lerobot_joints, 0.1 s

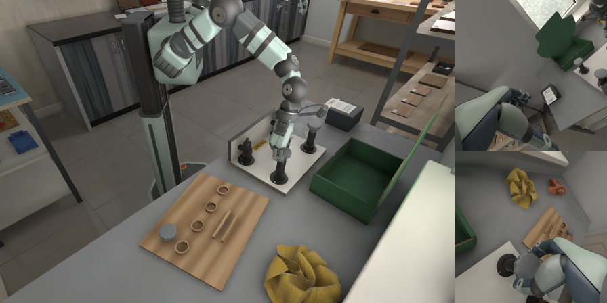R joints 138 20 -11 88 36 -43 72, 470 -465 131, 15 27 -95, -47 -83 -31, 36, tips 12 12 104, 20 62 105, 5 59 105, -8 36 47. L joints 159 15 57 86 53 -39 -33, 490 42 423, 0 1 -100, -91 41 1, 81, tips 13 10 103, 18 -89 104, 3 -89 105, -11 -90 102. Torso joints 725. Base. Camera 358 -1107 669, -7 76 -65, 100 9 0
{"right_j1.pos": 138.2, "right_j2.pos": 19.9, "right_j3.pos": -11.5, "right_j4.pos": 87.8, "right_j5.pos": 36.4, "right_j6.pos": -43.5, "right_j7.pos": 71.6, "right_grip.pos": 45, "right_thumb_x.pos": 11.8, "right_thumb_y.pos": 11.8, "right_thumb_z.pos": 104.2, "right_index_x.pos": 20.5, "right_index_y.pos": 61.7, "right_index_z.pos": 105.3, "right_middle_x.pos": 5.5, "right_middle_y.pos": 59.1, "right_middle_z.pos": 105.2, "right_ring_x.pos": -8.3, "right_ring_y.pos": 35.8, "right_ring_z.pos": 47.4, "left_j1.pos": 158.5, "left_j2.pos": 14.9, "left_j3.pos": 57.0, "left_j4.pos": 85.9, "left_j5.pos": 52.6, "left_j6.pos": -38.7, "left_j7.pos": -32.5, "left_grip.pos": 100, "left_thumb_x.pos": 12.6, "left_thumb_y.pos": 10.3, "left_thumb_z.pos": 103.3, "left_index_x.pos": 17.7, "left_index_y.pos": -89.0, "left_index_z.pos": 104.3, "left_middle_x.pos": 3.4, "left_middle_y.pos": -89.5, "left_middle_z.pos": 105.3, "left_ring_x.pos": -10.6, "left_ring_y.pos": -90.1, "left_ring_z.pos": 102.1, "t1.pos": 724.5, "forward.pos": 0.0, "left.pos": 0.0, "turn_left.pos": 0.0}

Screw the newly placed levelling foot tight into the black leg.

{"right_j1.pos": 133.3, "right_j2.pos": 21.6, "right_j3.pos": -6.7, "right_j4.pos": 78.7, "right_j5.pos": 45.9, "right_j6.pos": -55.2, "right_j7.pos": 91.5, "right_grip.pos": 26, "right_thumb_x.pos": 14.1, "right_thumb_y.pos": 28.0, "right_thumb_z.pos": 102.3, "right_index_x.pos": 19.5, "right_index_y.pos": 53.5, "right_index_z.pos": 104.0, "right_middle_x.pos": 5.0, "right_middle_y.pos": 49.6, "right_middle_z.pos": 102.1, "right_ring_x.pos": -8.2, "right_ring_y.pos": 35.1, "right_ring_z.pos": 48.0, "left_j1.pos": 158.5, "left_j2.pos": 14.9, "left_j3.pos": 57.0, "left_j4.pos": 85.9, "left_j5.pos": 52.6, "left_j6.pos": -38.7, "left_j7.pos": -32.5, "left_grip.pos": 100, "left_thumb_x.pos": 12.6, "left_thumb_y.pos": 10.3, "left_thumb_z.pos": 103.3, "left_index_x.pos": 17.7, "left_index_y.pos": -89.0, "left_index_z.pos": 104.3, "left_middle_x.pos": 3.4, "left_middle_y.pos": -89.5, "left_middle_z.pos": 105.3, "left_ring_x.pos": -10.6, "left_ring_y.pos": -90.1, "left_ring_z.pos": 102.1, "t1.pos": 724.6, "forward.pos": 0.0, "left.pos": 0.0, "turn_left.pos": 0.0}
